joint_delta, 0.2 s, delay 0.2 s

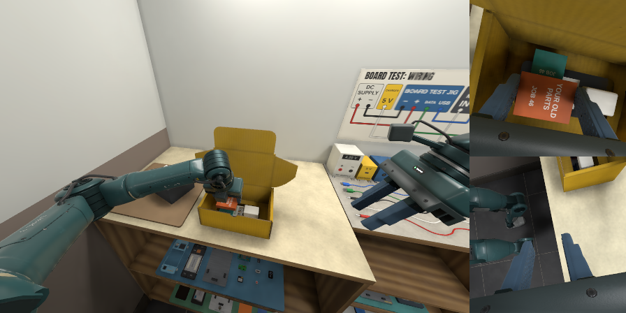R joints 62 54 -31 120 -71 102 -24, 366 -179 227, -1 50 -86, 100 0 -1, 35. L joints 68 37 -71 111 -126 92 67, 498 127 66, 40 -1 -92, -1 -100 1, 68. Torso joints 338. Base. Camera 118 19 470, 84 18 -51, 21 -98 0

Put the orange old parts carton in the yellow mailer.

R500500500499500500500500 L480500486492476478500490 B500500500
